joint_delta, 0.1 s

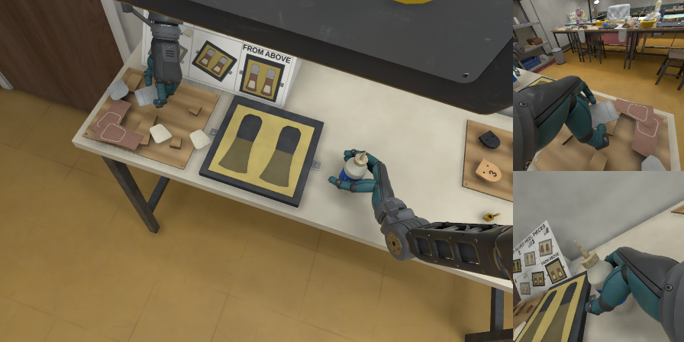R joints -20 23 -43 53 12 48 72, 180 -125 54, 20 89 -41, 97 -22 0, 62, tips 15 8 124, 21 86 126, 4 83 125, -12 84 122. L joints 12 47 -63 75 77 -81 -108, 174 354 90, -31 32 -90, 71 70 1, 29, tips 15 -17 109, 16 -77 109, 6 -44 66, -10 -42 59. Torso joints 665. Base. Camera -280 -44 793, 45 12 -88, 35 -93 5

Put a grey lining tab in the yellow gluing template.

R500500500500500500500492t500503500i500496500m500497500r500496500 L490473531507535521583498t500498500i500502499m500500500r500500500 B500500500
